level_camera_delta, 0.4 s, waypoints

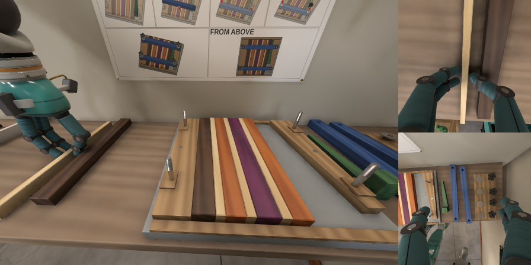R 399 -44 181, 1 97 26, 100 0 -5, 126, tips 0 -75 146, 12 74 147, -12 74 147. L -280 188 220, -4 100 2, 100 4 -8, 17, tips 0 17 145, 12 -16 147, -12 -16 147. Base. Head 9 33. Camera 210, 0 55 84, 100 0 0

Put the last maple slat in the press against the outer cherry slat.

R500500500t500500500i500500500m500500500 L500500500500500500490t500495500i500506500m500505500 B500500500 E500500
